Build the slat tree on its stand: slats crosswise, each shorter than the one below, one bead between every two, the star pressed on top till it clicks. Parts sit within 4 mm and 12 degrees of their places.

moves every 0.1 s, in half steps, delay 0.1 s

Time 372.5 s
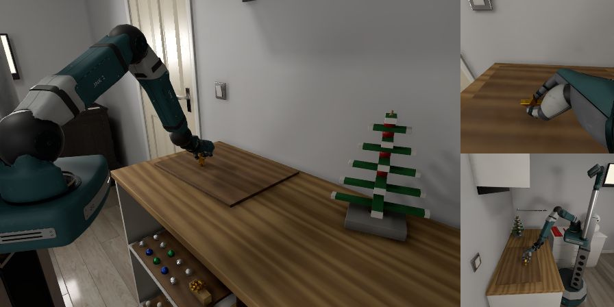C520 R466610540474576559592500540005t515531624i516560625m506544575e433497453

Rt500497500i501495500
R500498500i500495500
R500484498i500495500
R504468496i500495499
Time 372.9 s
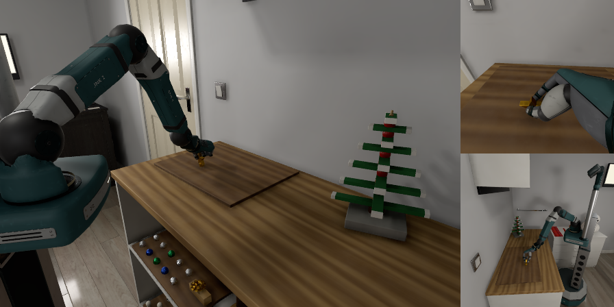C520 R466609540474576559592500540005t515528624i516555626m506544575e433497453

R517456485500504500500t501506499i501496498m500500499
R534452472500508500500t501510498i501493497m500500497
R553448455500512500500t501514497i501491497
R571444440500516500500t501511498i502491497m500500497
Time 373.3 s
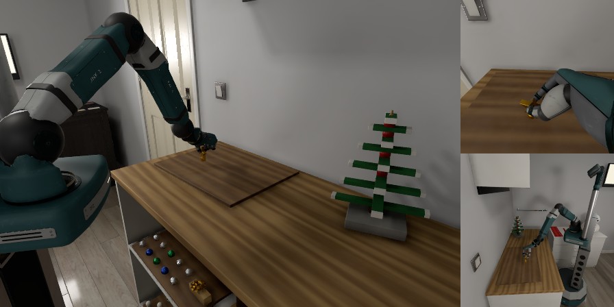C520 R473599535478576561594500535002t515531624i516553625m506544572e434489446

R580442431498518500500i502490496m500500497
R584442427498520500500m500500497
R586440425500520500500t501510497m500500497
R588440425500520500500
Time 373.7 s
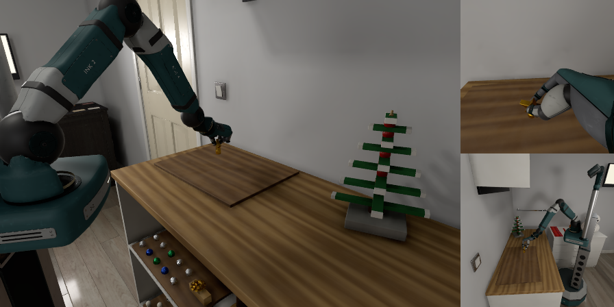C520 R491586520486576563598500521002t515531624i517553625m506544569e437479435

R590442425500520500500m500500497
R592442425500520500500
R590442423500520500500m500500497
R590442423500520500500
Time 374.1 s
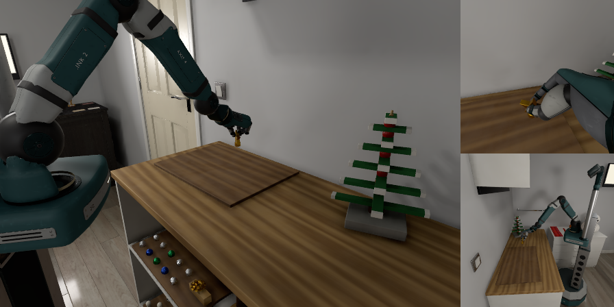C520 R510574505496576564600500506002t515531624i517553625m506544566e439473424

R590442423500520500500m500501497
R590444423500520500500
R590444423500520500500
R592444423500520500500
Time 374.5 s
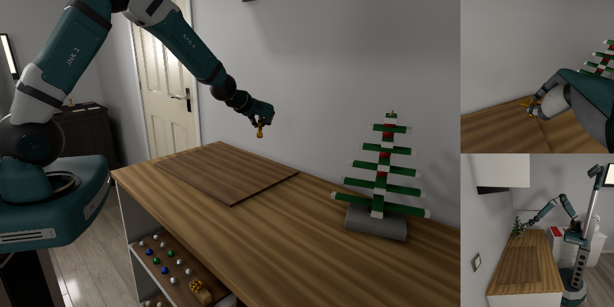C520 R529562489506576564600500491003t515531624i517553625m506545563e440469415

R592444423498520500500
R590446421498518500500
R590446421500518498500
R592446421500518498500
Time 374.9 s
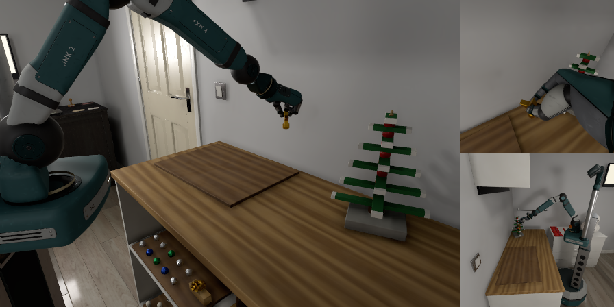C520 R548550473514577563597500477003t515531624i517553625m506545563e443469409

R592448421500518500500
R592450421500518500500t502511497i501491497
R591452419500518500500
R593452419500516498500
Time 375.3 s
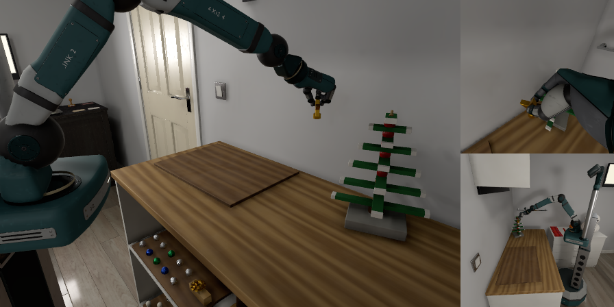C520 R568539457522577560594501465003t515531624i517553625m506545563e450472405

R593454419500516498500
R593456419500516498500
R591462419500516498500
R588468423500514498500
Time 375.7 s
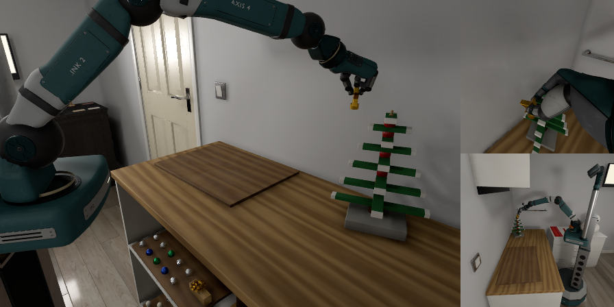C520 R588530441529577557589500455003t515531624i516553625m506545563e460480401

R569480438500510500500
R548490455500508500500
R525496477
R510498491
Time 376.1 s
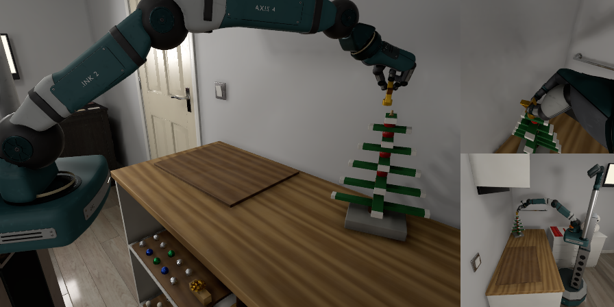C520 R599527432532577556586501450003t515531624i516553625m506545563e469490399

hold
hold
R502502498496496500500
R506506498490492501500
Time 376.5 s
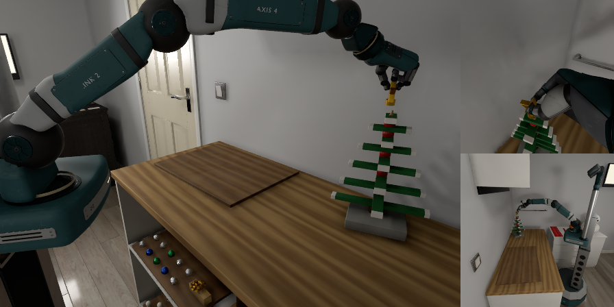C520 R599527431532577555587500450003t515531624i516553625m506545563e469490399

R508508500488492501500
R508508500490492501500
R504504500
R500502500498498500500
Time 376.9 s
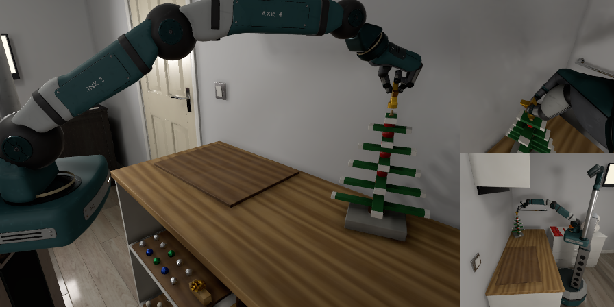C520 R601529431529581551589497455003t515531624i516553625m506545563e472494399

hold
R500500500
hold
hold
R500500500500500502500
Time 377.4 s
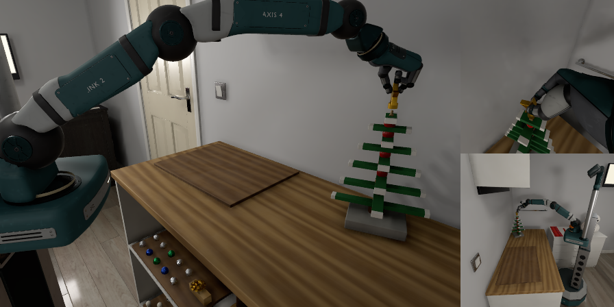C520 R601529431528581551589497455003t515531624i516553625m506545563e472494399

R502500498
R502504498500500502500
R500506500
R500510500
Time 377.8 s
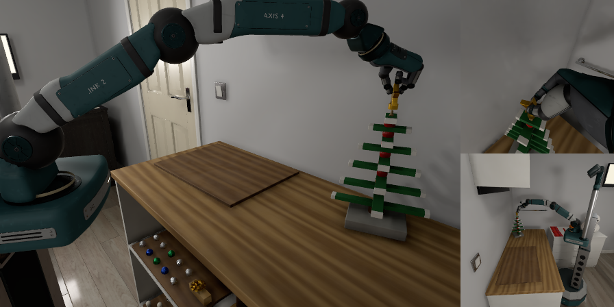C520 R601530431527582551589498455003t515531624i516553625m506545563e472495399

R500512500
R500512500
R500512500
hold
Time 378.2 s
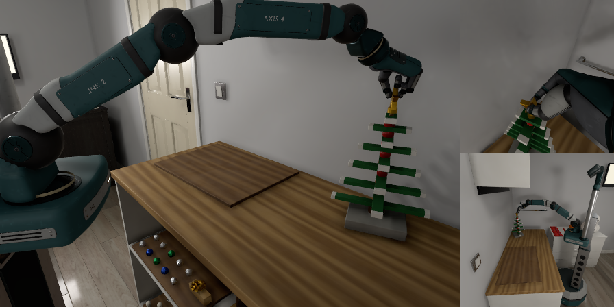C520 R601532431527582551589498455003t515531624i516553625m506545563e472495399

hold
hold
Rt503514496i502488495
R500502500t504525491i505477489m500500501
R500510500t505534484i507468481
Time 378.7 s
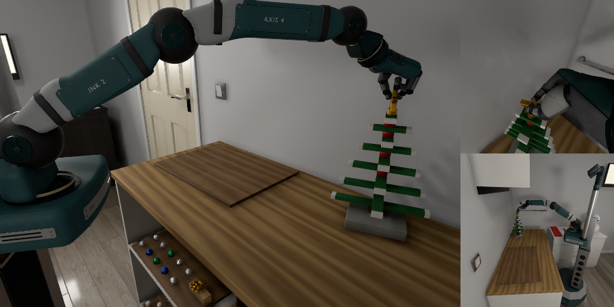C520 R601533431527582551589498455002t516532624i516553625m506545563e472495399

R500520500t505534484
R500528500t505535484i507468481
R500534500t504534484m500500499
R502536500i507466480
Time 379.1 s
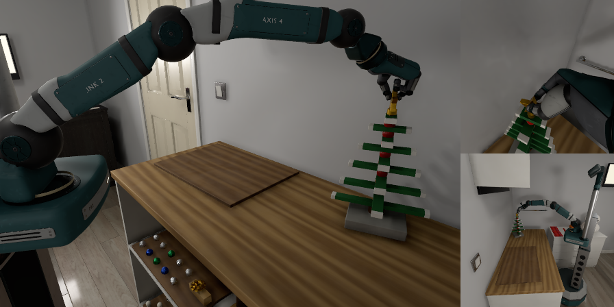C520 R600533431529581551589497455001t517533624i517553625m506545564e472494399

R502532500
R502522502
R502510502
R502498500
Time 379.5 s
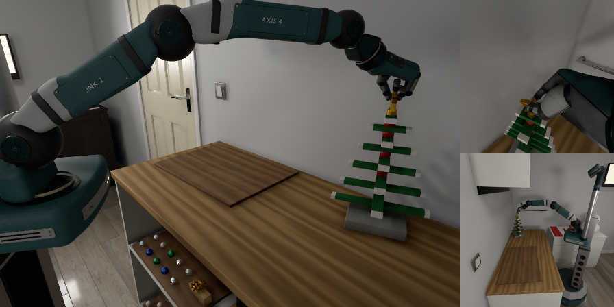C520 R600533431528581551589497455001t516533624i517553626m506545563e472494399

R502490500
R500488500
hold
hold
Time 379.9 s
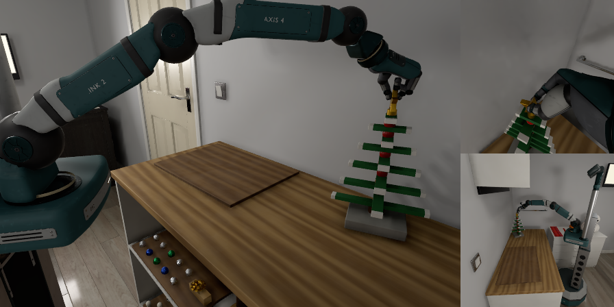C520 R601533431527582551589498455001t515532624i517553625m506545563e472495399

R500494500t503527489i505474486
R500496500t501509498i501491497
Rt500499500i500501500
Rt501497500i500503500
Rt501496499i500505499
Rt501489499i499517499m500499505
Rt500490500m500499504
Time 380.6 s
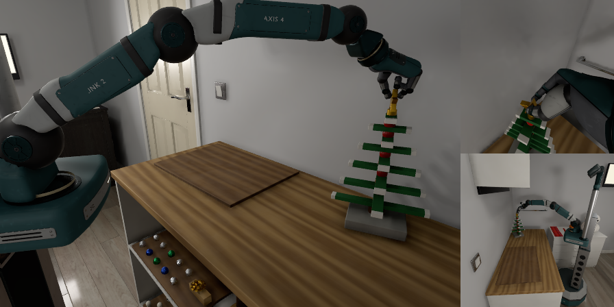C520 R601532431527582551589498455007t515528624i516557625m506545563e472495399

Rt500497500i499511500m500499508
R500504500t500502501m500500506
R498504500i500500501m500500506
Rm500500502
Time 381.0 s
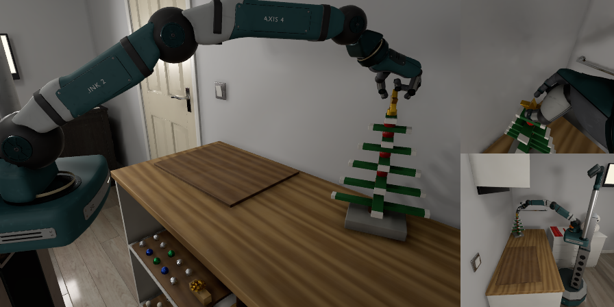C520 R601533431527582551589498455019t515523624i515571625m506543571e472495399

R500500500i500499500m500500502
hold
hold
R498480494
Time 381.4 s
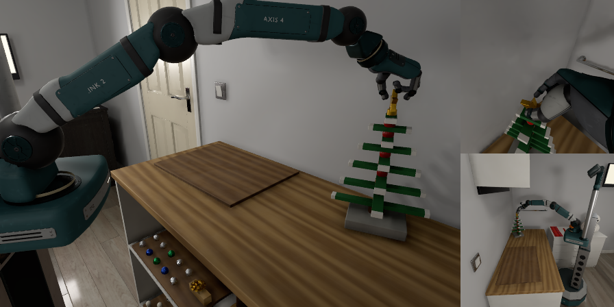C520 R601533431527582551589498455018t515524625i515570625m507543574e472495399

R493462490
R483460487500500500500
R469470486
R441478483500502500500
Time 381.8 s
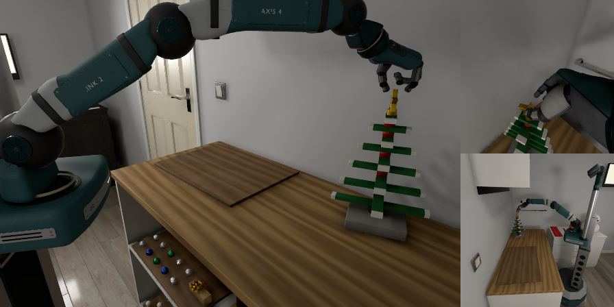C520 R598526429528582550589498455018t515524625i515570625m507543574e468489398

R411486479
R390492474
R388498474
R409502481
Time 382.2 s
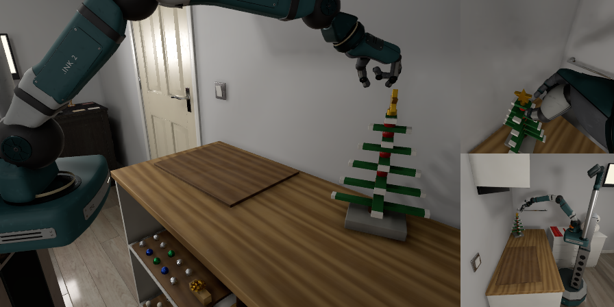C520 R579524424529581550589497454018t515524625i515570625m507543574e448469394

R437502488
R470502494
R490502499500500502500
hold
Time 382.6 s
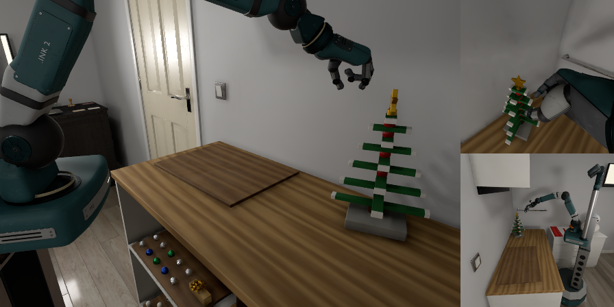C520 R568524421529582550588497453018t515524625i515570625m507543574e441464393

hold
hold
hold
R502498500
R502496500
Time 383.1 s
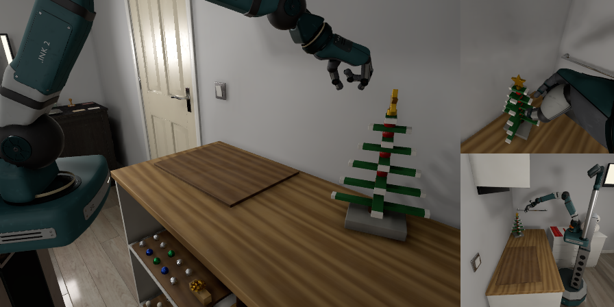C520 R568524422528582550588498453018t515524625i515570625m507543574e441464393

hold
hold
hold
hold
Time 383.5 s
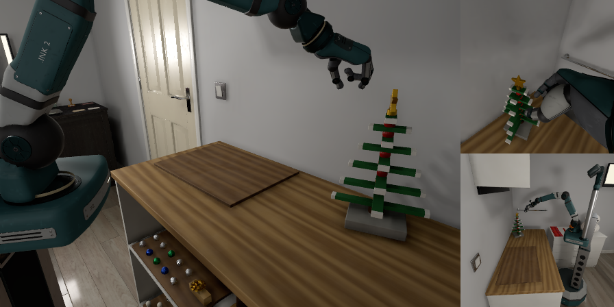C520 R568523422528582550588498453018t515524625i515570625m507543574e441464393

hold
hold
hold
hold
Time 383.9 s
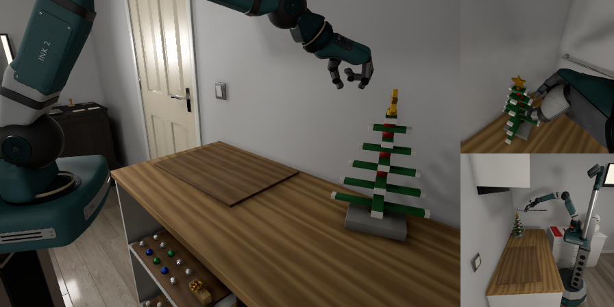C520 R568523422528582550588498453018t515524625i515570625m507543574e441464393

done
